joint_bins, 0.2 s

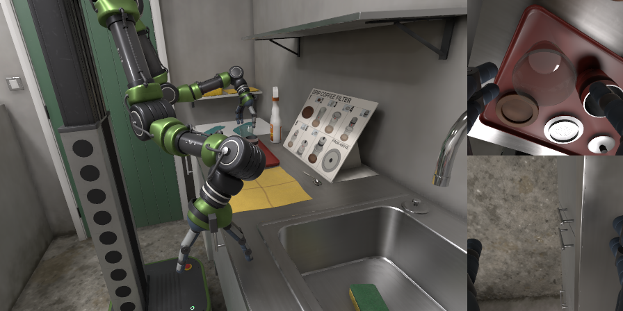R joints 61 11 80 -36 -110 -68, 234 -617 34, 0 0 -100, 100 0 0, 126, tips 0 -75 146, 12 74 147, -12 74 147. L joints 4 9 95 38 -90 112, 545 184 110, 0 0 -100, 36 -93 0, 92, tips 0 54 145, 12 -54 147, -12 -54 147. Torso joints 816. Base. Camera 189 -1086 453, 20 91 -36, 97 -24 -6

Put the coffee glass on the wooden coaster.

128 128 128 128 128 128 255 128 128 128 128 128 128 128 128 128 128 127 119 128 136 122 167 128 125 128 128 131 128 128 131 128 128 128 128 128
